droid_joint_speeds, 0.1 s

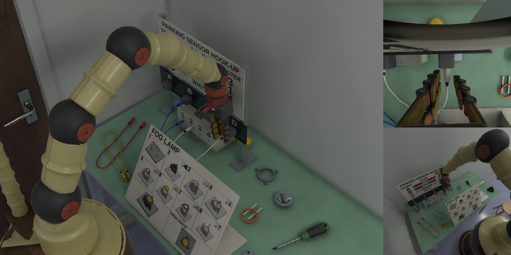R joints -6 26 25 86 -1 37 5, 672 66 170, 10 -1 -99, 4 -100 1, 26. Torso joints 280. Camera -228 -933 1496, 44 57 -69, 77 -64 -4

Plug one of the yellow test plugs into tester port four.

[-0.01, -0.05, -0.01, 0.03, 0.00, 0.02, 0.01, 0.79, 0.000]
